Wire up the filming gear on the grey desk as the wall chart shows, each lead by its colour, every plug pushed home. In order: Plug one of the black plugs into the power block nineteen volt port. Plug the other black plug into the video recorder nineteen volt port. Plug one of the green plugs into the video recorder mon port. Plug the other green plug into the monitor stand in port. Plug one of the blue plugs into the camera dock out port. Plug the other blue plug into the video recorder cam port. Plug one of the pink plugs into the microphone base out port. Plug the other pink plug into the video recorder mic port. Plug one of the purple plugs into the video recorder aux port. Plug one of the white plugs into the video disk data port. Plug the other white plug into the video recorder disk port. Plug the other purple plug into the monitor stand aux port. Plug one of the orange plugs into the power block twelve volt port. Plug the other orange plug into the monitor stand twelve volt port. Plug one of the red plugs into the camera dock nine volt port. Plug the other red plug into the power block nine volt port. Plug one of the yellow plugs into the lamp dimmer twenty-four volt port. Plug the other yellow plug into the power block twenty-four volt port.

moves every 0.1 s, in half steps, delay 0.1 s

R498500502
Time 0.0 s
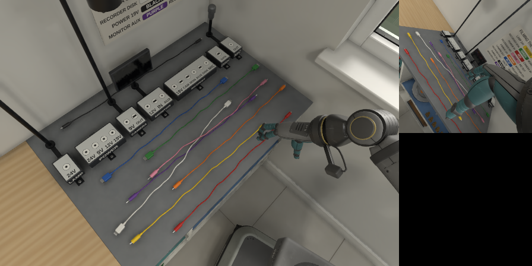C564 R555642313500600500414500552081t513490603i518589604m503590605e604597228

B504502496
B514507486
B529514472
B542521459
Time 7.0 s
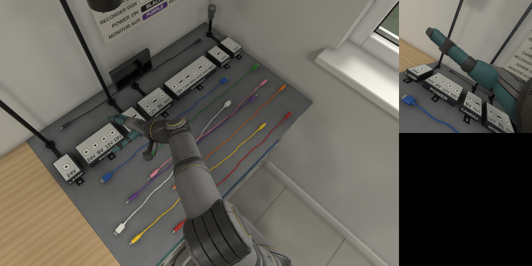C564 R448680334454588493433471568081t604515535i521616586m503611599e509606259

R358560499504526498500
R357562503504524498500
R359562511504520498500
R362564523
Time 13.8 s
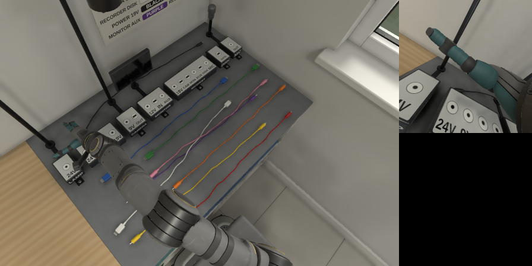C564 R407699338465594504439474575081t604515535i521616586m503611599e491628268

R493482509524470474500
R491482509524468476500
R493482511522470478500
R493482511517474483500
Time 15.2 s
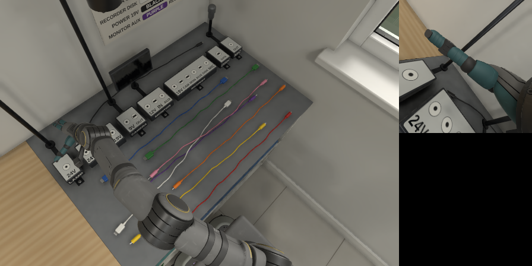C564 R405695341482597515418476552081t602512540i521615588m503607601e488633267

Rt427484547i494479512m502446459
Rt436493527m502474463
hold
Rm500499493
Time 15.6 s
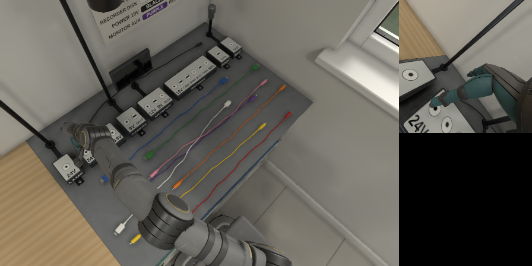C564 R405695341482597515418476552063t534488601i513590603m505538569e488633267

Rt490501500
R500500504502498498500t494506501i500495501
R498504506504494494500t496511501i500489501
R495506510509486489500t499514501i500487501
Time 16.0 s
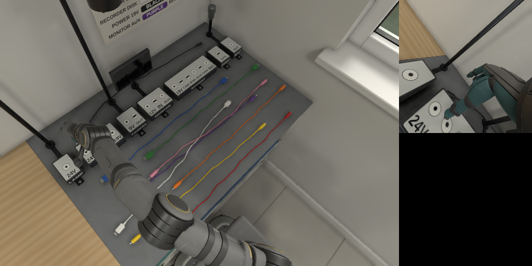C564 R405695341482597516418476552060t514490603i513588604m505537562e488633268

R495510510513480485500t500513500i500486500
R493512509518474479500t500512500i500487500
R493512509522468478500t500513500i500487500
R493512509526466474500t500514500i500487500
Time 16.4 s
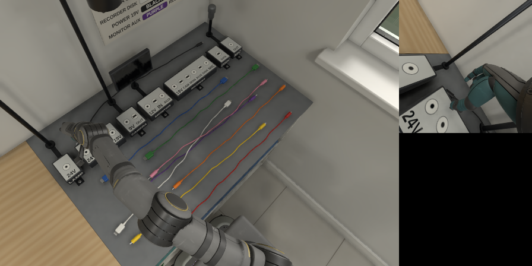C564 R404696342487597520412479544035t513506604i513571605m505537562e488636269

R493512509528464472500t500511500i500488500
R493512509528466472500t500509500i500496500
R493514509526468476500t500502500i500496500
R493514511522474480500t500503500
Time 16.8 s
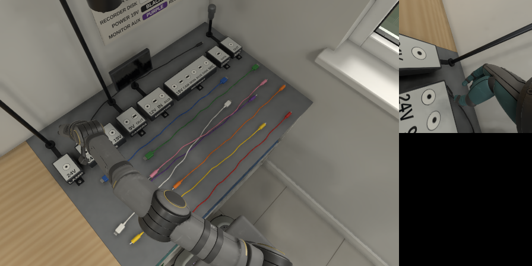C564 R404698344496595531404488525015t513520605i513558605m505537562e487642272

R493514513515480485500t500503499i500496499
R495512514511488491500t501516495i502484495m500500498
R497510508t500503499i500497499m501500500
Rt500512497i501490497m500500499
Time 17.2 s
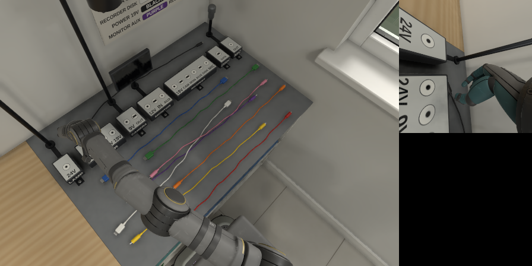C564 R403700346501592540401496512007t513525604i514553604m505537562e487648275

Rt499493503i498508503m500500501
Rt500502500i500498500m499500500
Rt500492502i499508502m500500501
Rt500495501
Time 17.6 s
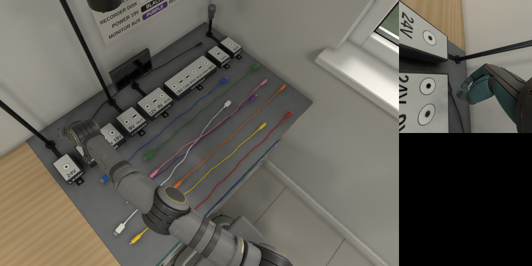C564 R402701346501591541401496511003t513528604i513551604m505537562e487649275

hold
hold
hold
R498512504
R496528506
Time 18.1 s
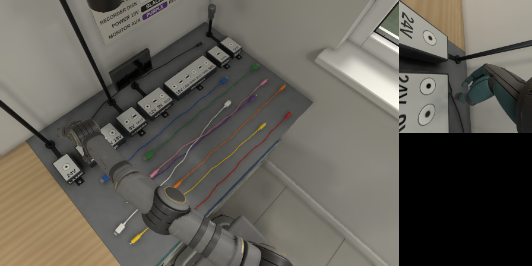C564 R402701346501591541401496511010t513523605i513555605m505537562e487649275

R491540511
R491546509e524592548
R494544506e519572534
R498540500498498502500e509532511
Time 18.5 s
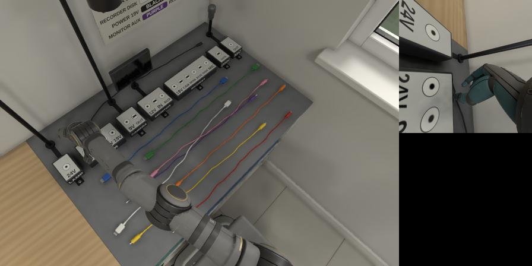C564 R401705348501591542401496511010t513523605i513555605m505537562e488657279

R500528498e498504496
R502522498
R502518500500500500500
Rt505495501
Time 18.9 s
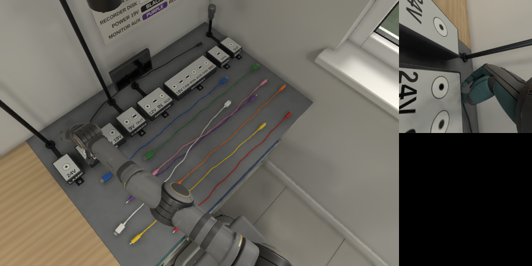C564 R401709347500591541401495510007t509527604i513555605m505537562e489661281

Rt507494501
Rt508493501
Rt509492502
Rt510490502
R502510502t508495502i500499501
R500500502t505500501i500498500e502508504
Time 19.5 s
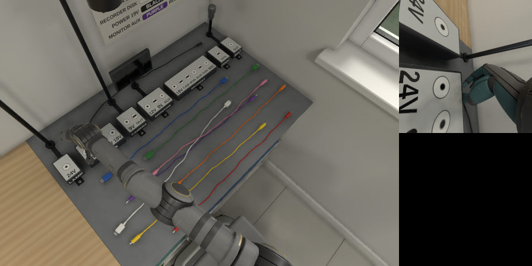C564 R401709347501591541401496510006t508528603i513555605m505537562e489661281

R500490502502500502500t505509498i501490497m500500498e500492496
R499488510508492503500t504496501i500498500m500500501e496484496
R499488516514484505500t504494502m500500501e496472496
R500490524520476506500t501492502m500500501e500476502
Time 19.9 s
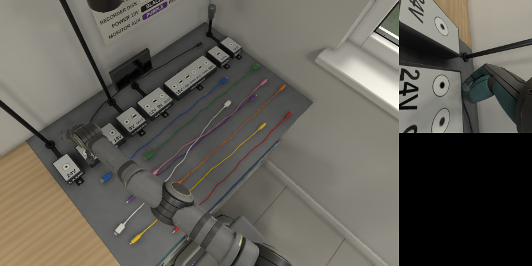C564 R401709348501591541401496510000t512532603i513549604m505537561e489661281

R504496526520474504500t500497501
R502504520516478503500
R503514512
R502520506
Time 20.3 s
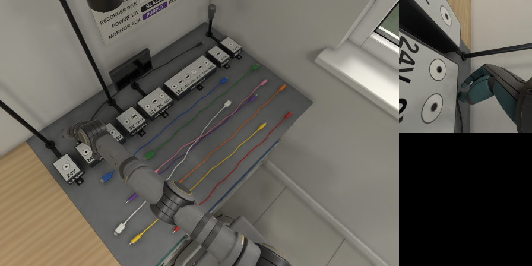C564 R401708351494587549400494497007t513525605i513552605m505537562e490658281

R500520502
R500512500500500500500
hold
R502504500
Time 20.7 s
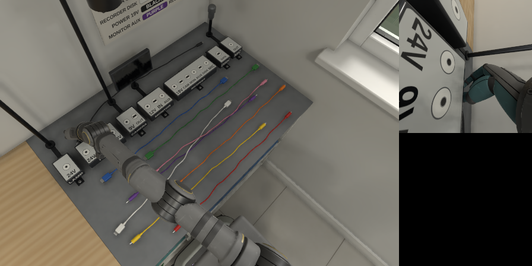C564 R401711352492586551400494494007t513525605i513553605m505537562e490660282

hold
hold
R502502502t501507500i501495500
Ri500495500
Ri500494500
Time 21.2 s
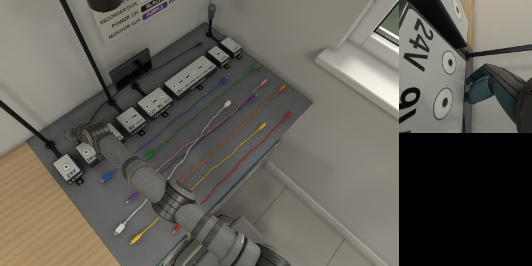C564 R401711352492586551400494495005t512526605i513552606m505537562e490660282

Rt501507500i500494500
Rt501507500
Rt502505499i501495499
Rt502511497i502489497m500500499
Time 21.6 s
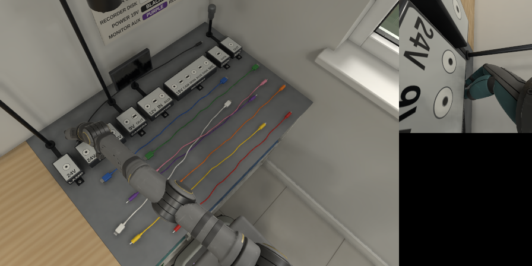C564 R401711352492586551400494495000t511532606i513547607m505537562e490660282

Rt503515495i503485495m500500497
Rt503516494i503484494
Rm500500497
Rm500500497
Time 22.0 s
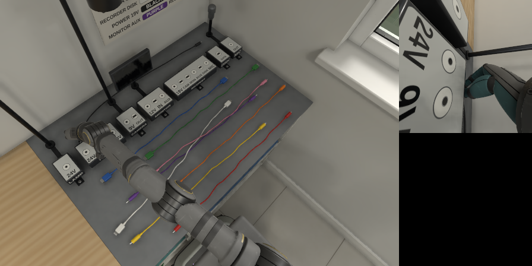C564 R401711352492586551400494495000t512533605i516545606m505537560e490660282

hold
Rt503507498m500500497
Ri498494497
Rm500500497
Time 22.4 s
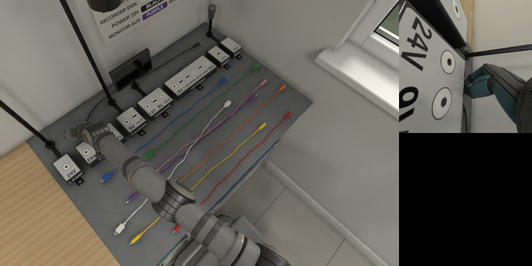C564 R401711352492586551400494495000t510542602i518537604m505537557e490660282

R502500502t504510496i499491496
R502496502m500500498
R500488502t506508497i500492497
R500476500t506496502i499504501m500500501
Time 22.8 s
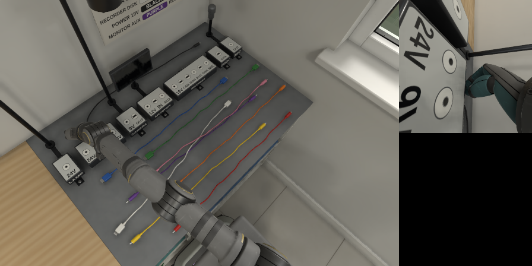C564 R401711352492586551400494495000t507541602i515537604m505537555e490661282

R500464500m500499504
R502450500t503495502i497506502m500499505
R502442500t503500500i499500500
R502434500i501500500
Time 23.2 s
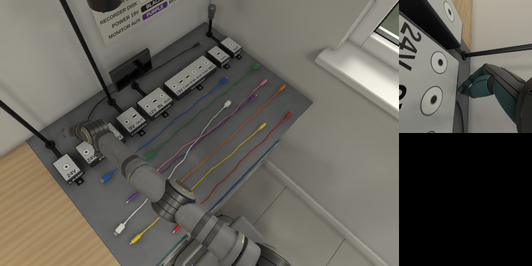C564 R401707352492586551400494495000t507540603i515539604m505536558e490658282

R500444500t504500500i500501501
R500462500t504500500i501501501
Rm500500499
R502492500t503496501i500504501m500501500
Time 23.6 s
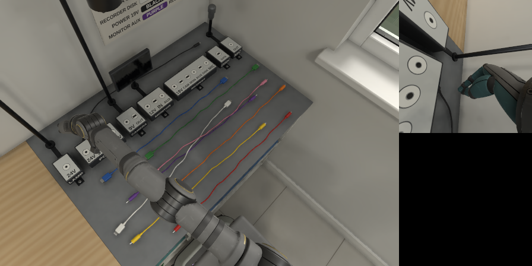C564 R401698352492586551400494495000t507540603i516539604m505536560e490654282

Rt503497500i500503501m500500501
Rt503500500i500501501m501500500
Ri501500500m500500499
Rm500500498
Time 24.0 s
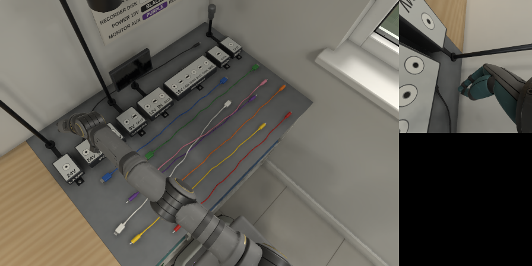C564 R401697352492586551400494495000t508539602i516539604m505537560e490653282

Rt505502499i501505502m500500499
Rt521509496i500524505m499499513
Rt535518487i503551501m498521541
Rt539528476i508570485m498565543
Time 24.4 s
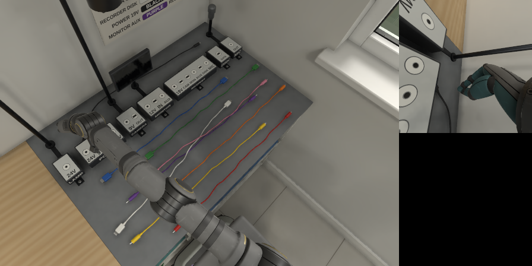C564 R401697352492586551400494495000t510542601i518542605m505536561e490653282

Rt526535467i507562473m499592513
Rt505533468i504539474
Ri501516485
Ri498502498m500508493
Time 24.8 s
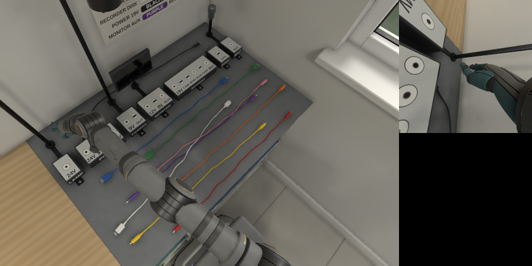C564 R401697352492586551400494495028t550575573i524614588m503618596e490653282

Rt497500501i494483514m500484511
Rt499485509i491457523m499443516
Rt492471512i493435518m501417490
Rt481461505i496440507m502431466
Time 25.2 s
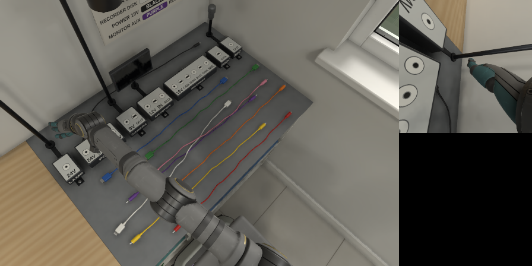C564 R401697352492586551400494495009t543583566i519602598m503607601e490653282

Rt477464497m503463459
Rt483476496
Rt490487496
Rt495495499i500496499
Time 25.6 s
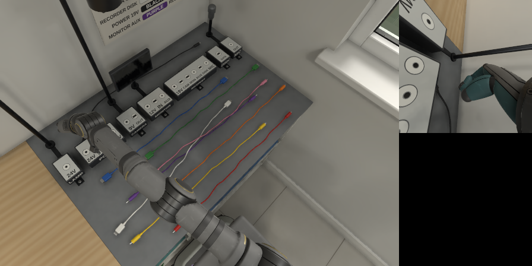C564 R401697352492586551400494495000t523542570i514544606m505537565e490653282

R502498500498502500500t498498499m500500499
R506498498494506504500t499499499
R508500497488512505500t499499499
R512500495481518509500
